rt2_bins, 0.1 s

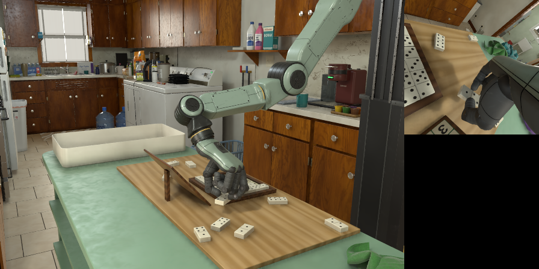R 567 226 54, 11 10 -99, -73 69 -1, 9, tips 22 35 129, 24 75 131, 8 52 81, -13 49 72. Camera 816 1125 446, -20 -95 -22, -98 21 0

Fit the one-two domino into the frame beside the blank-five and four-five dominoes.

0 126 123 131 128 129 114 255 128 128 128 128 128 128 128 128 127 128 128 128
